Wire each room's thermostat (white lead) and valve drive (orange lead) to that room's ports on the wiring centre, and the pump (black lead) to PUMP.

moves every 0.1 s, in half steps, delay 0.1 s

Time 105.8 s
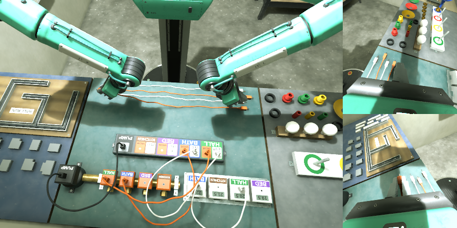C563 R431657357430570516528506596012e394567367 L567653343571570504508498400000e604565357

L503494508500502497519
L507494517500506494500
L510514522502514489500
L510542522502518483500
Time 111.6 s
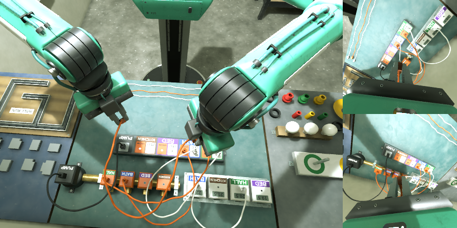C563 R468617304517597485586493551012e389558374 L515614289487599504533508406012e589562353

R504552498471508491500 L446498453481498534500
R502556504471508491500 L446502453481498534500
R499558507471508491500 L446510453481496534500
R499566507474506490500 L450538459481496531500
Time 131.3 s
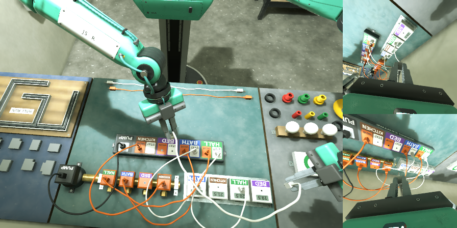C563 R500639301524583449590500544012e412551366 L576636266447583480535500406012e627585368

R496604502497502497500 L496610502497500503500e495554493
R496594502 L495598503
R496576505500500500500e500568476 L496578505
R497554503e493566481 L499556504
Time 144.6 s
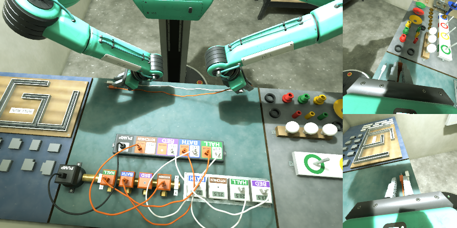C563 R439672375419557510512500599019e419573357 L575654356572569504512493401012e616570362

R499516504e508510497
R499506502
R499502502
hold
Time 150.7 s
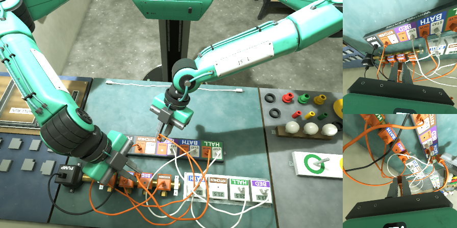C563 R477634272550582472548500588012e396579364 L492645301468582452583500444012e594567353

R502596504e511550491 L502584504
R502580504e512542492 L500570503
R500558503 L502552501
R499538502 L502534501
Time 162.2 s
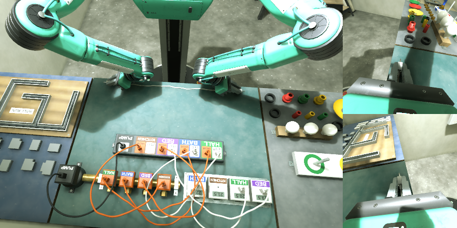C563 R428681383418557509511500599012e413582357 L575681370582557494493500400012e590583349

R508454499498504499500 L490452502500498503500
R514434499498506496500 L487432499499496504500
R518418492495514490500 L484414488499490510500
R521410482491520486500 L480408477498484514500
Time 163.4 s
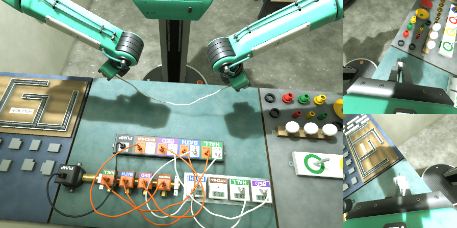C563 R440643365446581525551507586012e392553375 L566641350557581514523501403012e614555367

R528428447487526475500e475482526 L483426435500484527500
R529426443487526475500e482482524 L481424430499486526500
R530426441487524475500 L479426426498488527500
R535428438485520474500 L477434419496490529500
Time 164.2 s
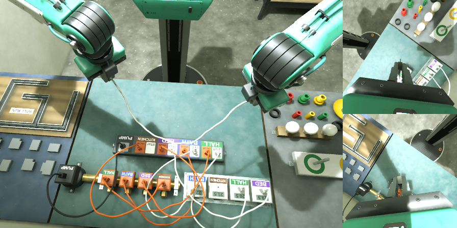C563 R454615338488598518578498563012e386547382 L557614317516596521538513408012e616554369

R556494424472510478500e517512480 L464496405484498534500e478530473
R555494428469510478500e516510482 L465496409481500534500e481530473
R552498431467510480500e514510483 L467496413480500535500e486534477
R549500434466510481500e513512485 L470496418478498534500e487536478
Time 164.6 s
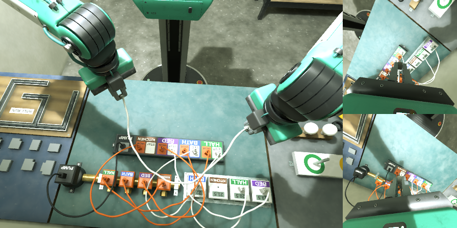C563 R466613321505600498582497557012e390547378 L549613296492599511535513407012e612558364

R547504437465510483500e512512486 L469498423477498533500e489536482
R543510445465508483500e511512488 L471504427477498533500e492538482
R535532456465510483500e502516489 L474516432478498531500e496546483
R525554469466510484500e495522490 L476534442478496531500e505554485
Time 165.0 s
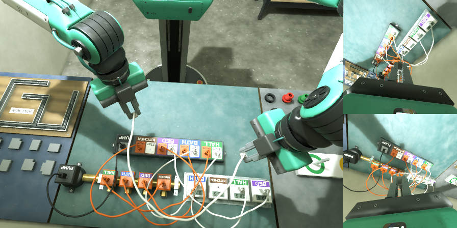C563 R477614305518594471586500551012e392550376 L543613277465593494534507406012e610568360

R512580486469510484500e489530491 L483566461481496528500e521564497
R503596500474508488500e488538489 L493594483482496524500e534572503
R499602507481506491500e494546482 L497608497488498516500e529570504
R499604507491502495500e503554476 L499608504494498510500e514564499
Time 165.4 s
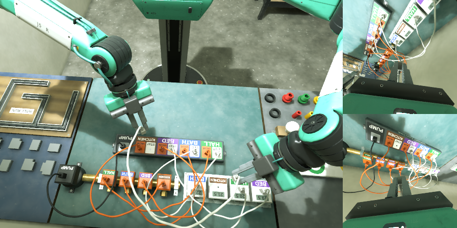C563 R479632302524584451590501544012e390556374 L541628269449584481536500407012e616581360

R499606504e509560471 L497610503e501558493
R497602503e511562472 L499608502e494556489
R497590503e511558475 L497596503e488550489
R499574504e509552481 L499578504e487542494
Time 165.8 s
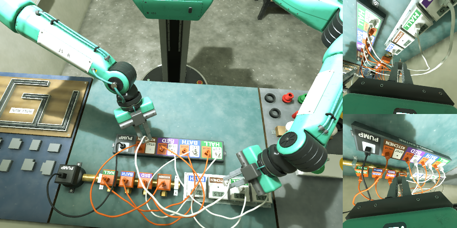C563 R479651303525582449590500544012e391565370 L540649269446582480536500407012e617589360

R499554504e507540485 L499556504
R499540504e506528490 L500540503
R497522503 L500522503
R499510502 L499512504
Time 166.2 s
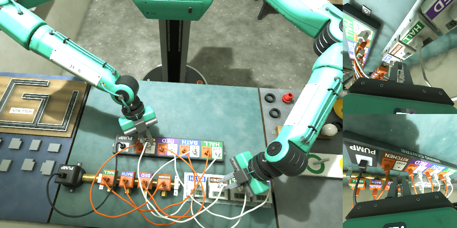C563 R479664303525583449590500544012e392574367 L540662269446582479536500407012e616596359

R499502502
hold
L499498502
hold
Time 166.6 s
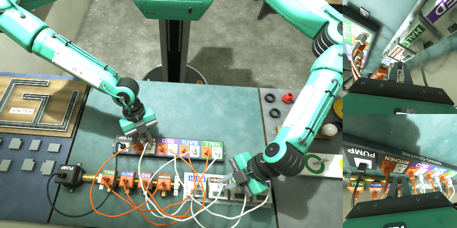C563 R479666303525582449590500544012e393575366 L541664269446582479536500407012e616597359

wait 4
L499496504
hold
hold
hold
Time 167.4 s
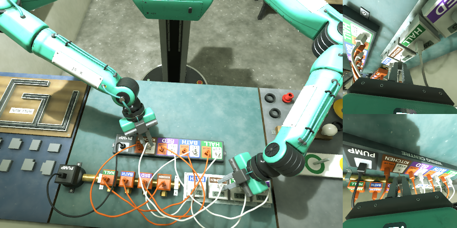C563 R479666303525583449590500544012e393575366 L540664269446582480536500407012e616597359

R500506503 L499504502499500502500
R500512503 L499510502
R500516503 L499514502499500502500
R500514503 L499512502
R500516503 L497516503
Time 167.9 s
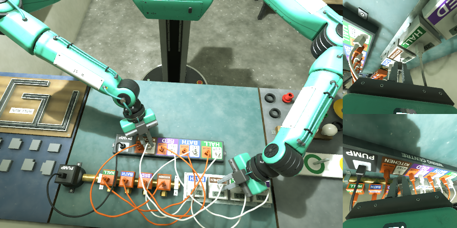C563 R479669303525583449590500544012e393577366 L540666269446581479536500407012e616598359

R500518503 L497518503
R499522502 L497526503
R499526502 L497526503
R499530502 L497528503
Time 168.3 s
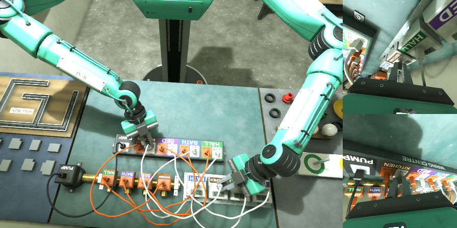C563 R479671303525582448590500544012e393580365 L541669269445581478536499407012e615601359

R499536502 L497534503
R499530502 L497528503
R499528502504500501500 L497526503
R499522502e510500495 L497520503
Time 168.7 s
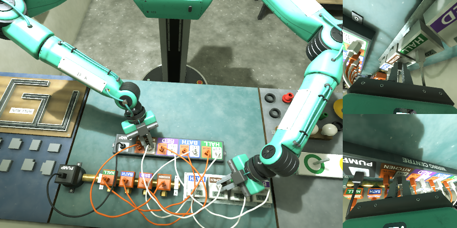C563 R479673303525581447590500544012e392582365 L541671269445580477536499407012e615603359

R499514502 L497512503
R500508503 L497504503
R500500503 L497498503
R500498503 L497496503
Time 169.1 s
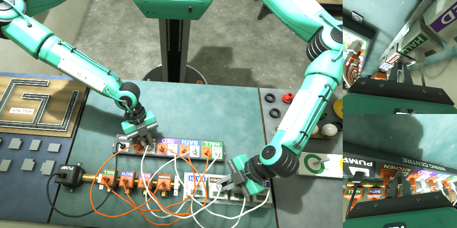C563 R479673303525582448590500544012e393581365 L541671269445581478536500407012e615602359

R500496503 L497494503
hold
hold
hold
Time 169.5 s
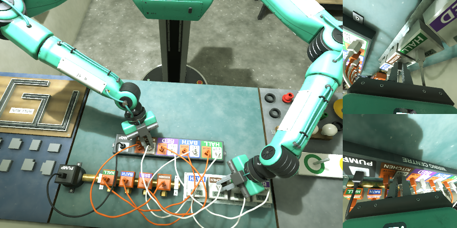C563 R479673303525582449590500544012e393580365 L541671269446581479536500407012e615601359

R500496503500500500510 L497494503500500500510
hold
hold
hold
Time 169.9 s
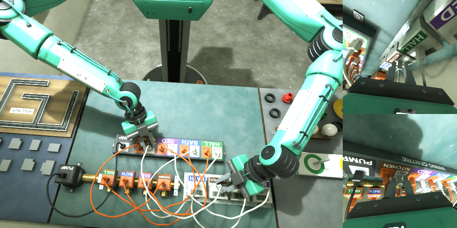C563 R480672303525582449590500544022e393580365 L540670269446581479536500407022e615601359

R497498503 L502498504e496496499
R496492507 L509486505
R493480515 L518470510
R489466522 L527452518
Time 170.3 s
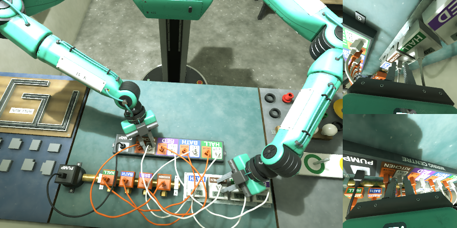C563 R479671303525583449590500544022e393579365 L542668269446581479536500407022e616599359

R488454529 L534434525
R487448536e480466520 L531420538e542460528
R487442539e479458524 L525414551e546454532
R491438540e482458524 L516416564e547458538
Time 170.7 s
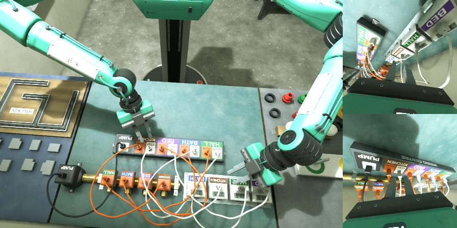C563 R477660311525582449590500544022e387571371 L549652277446581479536500407022e627590367

R496438541500500500538e483462522 L511426576500502500538e547464544
R499440541e486462522 L513446588e553474552
R497440543e485462524 L518464598e555484561
R493442544e482464527 L521476603e554492566
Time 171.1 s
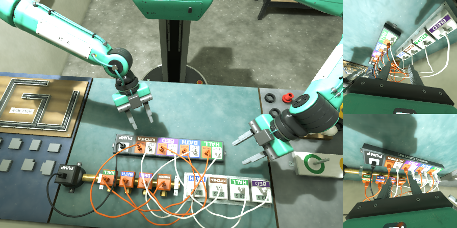C563 R476647319525582449590500544060e383562376 L552640294446581479536499407060e639584379

R488446548e477468530 L520480602e551496566
R483456544e477476530 L516484591e542500558
R483468535e478484526 L512488574e532502549
R486480525e484490518 L509490550
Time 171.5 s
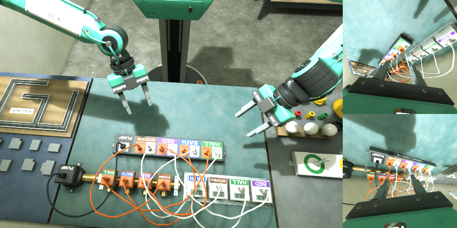C563 R474638327525582449590500544060e379557381 L556637311446581478536499407060e647583390

R491488516 L505494531
R495492509 L501496517
R496496505
hold
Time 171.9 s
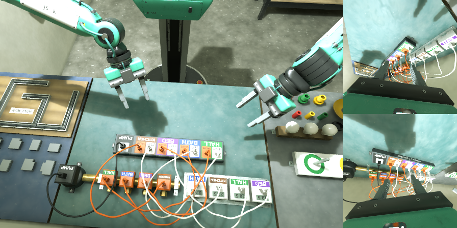C563 R472636330525582449590500544060e377556384 L557636317446581479536500407060e651584396

hold
hold
hold
hold
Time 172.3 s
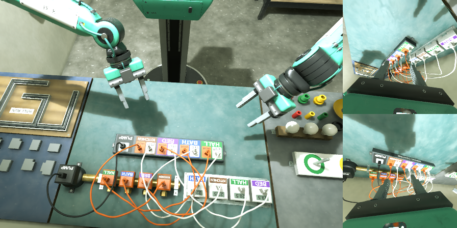C563 R472636330525582449590500544060e376556385 L557636317446581479535500407060e651584396

hold
hold
hold
hold
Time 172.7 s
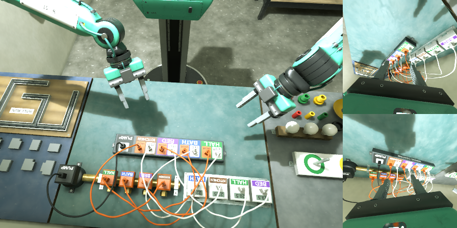C563 R472636330525582449590500544060e376556385 L557636317446581479535500407060e651584396

done
